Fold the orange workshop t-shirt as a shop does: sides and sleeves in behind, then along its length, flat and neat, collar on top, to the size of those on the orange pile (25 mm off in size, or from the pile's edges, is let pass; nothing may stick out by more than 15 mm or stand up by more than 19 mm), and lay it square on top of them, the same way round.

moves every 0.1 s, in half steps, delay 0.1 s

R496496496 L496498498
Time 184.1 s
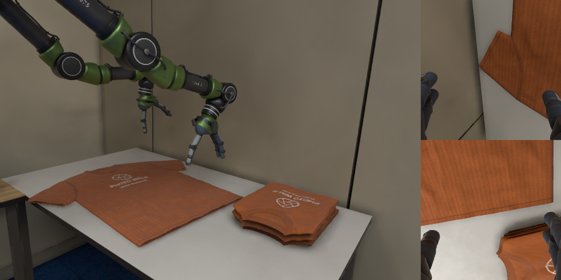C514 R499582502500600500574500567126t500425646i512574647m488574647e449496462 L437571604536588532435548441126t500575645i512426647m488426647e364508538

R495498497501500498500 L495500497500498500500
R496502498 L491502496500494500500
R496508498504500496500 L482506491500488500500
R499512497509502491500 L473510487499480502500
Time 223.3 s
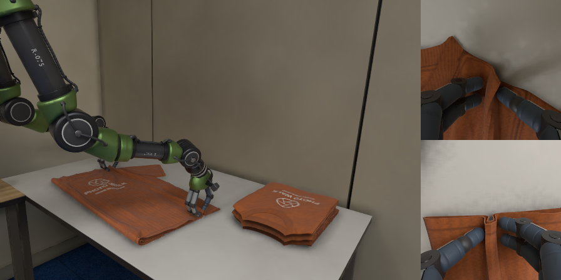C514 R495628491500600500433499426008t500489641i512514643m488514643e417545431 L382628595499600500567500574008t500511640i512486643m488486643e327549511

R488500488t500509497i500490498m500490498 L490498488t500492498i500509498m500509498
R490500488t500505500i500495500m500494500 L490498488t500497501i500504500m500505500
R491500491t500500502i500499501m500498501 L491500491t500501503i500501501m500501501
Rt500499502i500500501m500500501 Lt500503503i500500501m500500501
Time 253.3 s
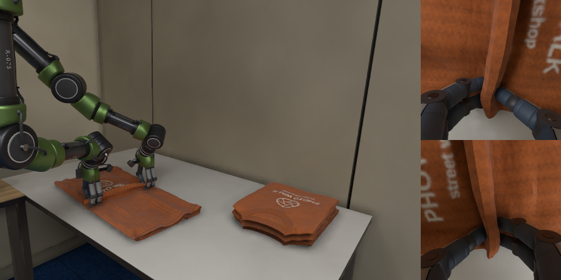C514 R397627499500600500574500433007t500489644i512513646m488513645e390550406 L437627542501600500426500567008t500512643i512487645m488487645e378526511

Ri500478490m500478490 Lt500475485i500521490m500521490
hold
Lt500477487i500519491
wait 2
R498502499 L496500500
R498494499e499490502 L494492499e502488501
R498478499e499476502 L494478499e504472502
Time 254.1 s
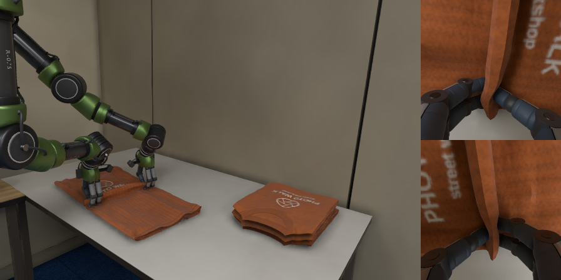C514 R397627499500600500574499433004t500491643i512512645m488512645e390550406 L437627542501600500426500567003t500510642i512490644m488489644e378526511

R498460499e500458500 L496460500e502458501
R498442499e500450500 L496442498e494456499
R498436499e500446500 L496432498e490456497
R498436499e500444500 L496432498e492452498
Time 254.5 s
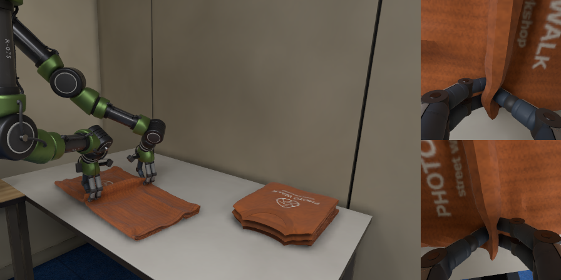C514 R397621499500600500574500433003t500491643i512511645m488512645e390545406 L436621542500600500426500567003t500510642i512490644m488489644e378522511

R498442499e500444500 L498438499e500444500
R498442499e500446500 L497442501e502444501
R498446499e499446502 L498444499e504444502
R498446499e499446502 L498446499e504444502
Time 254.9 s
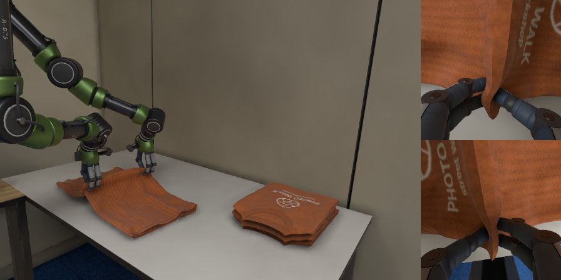C514 R397611499500600500574499433003t500491643i512511645m488512645e390536406 L437611542500600500426500567003t500510642i512490644m488489644e376514511

R498448499e501446503 L496448498e505442503
R498446499e501446503 L496446498e504442502
R498450499e501446503 L498448499e510436503
R498460499e502450505 L498460499e520430505
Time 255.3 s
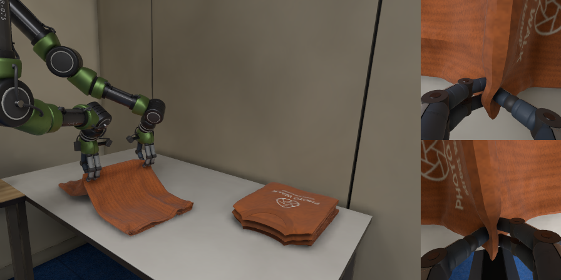C514 R397602499500600500574499433003t500491643i512511645m488512645e390527406 L436602542500600500426500567003t500510642i512490644m488489644e376505511

L498476499e520450505
Le512472504
hold
hold
